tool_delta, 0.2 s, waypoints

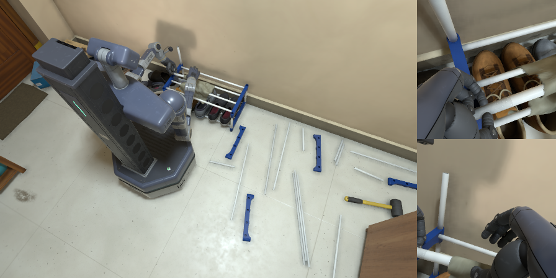R -201 1276 1215, -27 77 58, 39 -46 80, 44, tips 15 17 124, 21 76 125, 4 77 125, -12 77 121, -27 79 109. L -324 1334 1268, 22 70 -68, -36 -60 -72, 2, tips 17 -35 106, 19 -59 107, 6 -45 63, -10 -43 55, -22 -42 51. Base. Camera 1586, -5 88 48, 100 5 0

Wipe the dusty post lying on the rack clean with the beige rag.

R504512474500500500499t500500500i500500499m500500500r500500500l500499500 L479503482500500500498t502482490i504518487m500500500r500500500l500500500 B500500500
